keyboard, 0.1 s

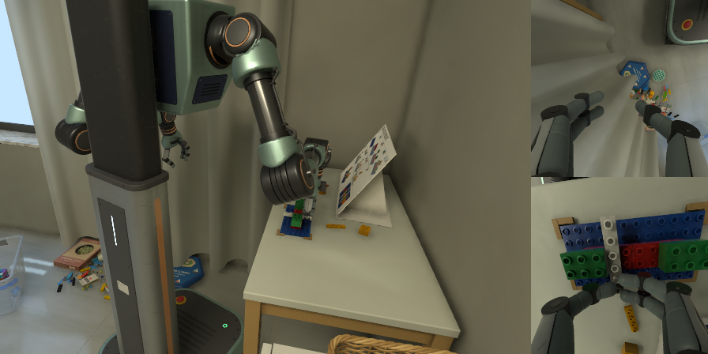R 172 535 915, 0 100 -2, 23 2 97, 3, tips 0 -12 130, 12 7 131, -12 8 131. L -346 494 1263, 10 94 34, -59 33 -74, 43, tips 0 31 145, 12 -30 147, -12 -30 147. Base. Camera 569, 2 40 92, 100 -6 0

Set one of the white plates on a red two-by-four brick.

R> z3 thumb 0 -1 0 index 0 3 0 middle 0 3 0
